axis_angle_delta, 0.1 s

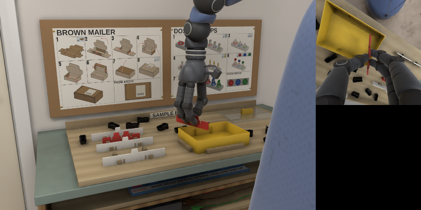R 610 -30 105, -1 5 -100, -36 93 5, 0, tips 0 -8 176, 15 11 178, -15 11 178. Base. Camera -125 426 364, 88 -41 -25, -42 -91 -1

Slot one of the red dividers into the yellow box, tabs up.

position: -0.3 -2.9 0.0; rotation: 0.00 0.06 -1.00 9.4; thumb: 0.0 2.5 -1.4; index: 0.0 -2.0 -0.9; middle: 0.0 -1.9 -0.9
base: 0.0 0.0 0.0
